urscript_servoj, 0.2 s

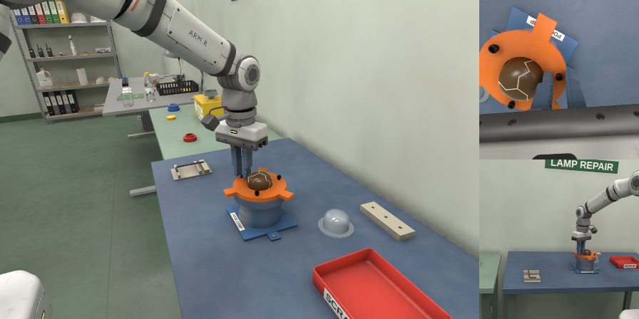R joints -24 33 89 0 58 -7, 594 240 111, 0 0 -100, -52 86 0, 15. Torso joints 434. Camera 385 -311 419, 31 85 -42, 93 -36 -4
servoj([-0.4210, 0.5819, 1.5448, 0.0049, 1.0169, -0.1264])
rq_move(219)
set_torso([0.434])

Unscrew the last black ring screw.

servoj([-0.4206, 0.5858, 1.5389, 0.0068, 1.0251, 0.4312])
